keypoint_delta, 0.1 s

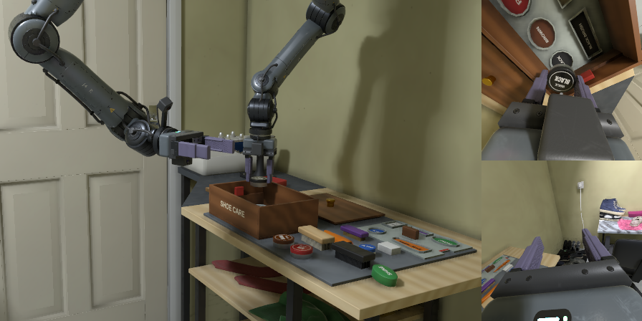R -45 226 1252, 82 0 -57, -57 0 -82, 76. L 65 411 1796, 0 100 0, -97 0 25, 54. Base. Camera 528, 0 20 98, 100 -2 0

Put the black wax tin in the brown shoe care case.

L499531500512500497489500503
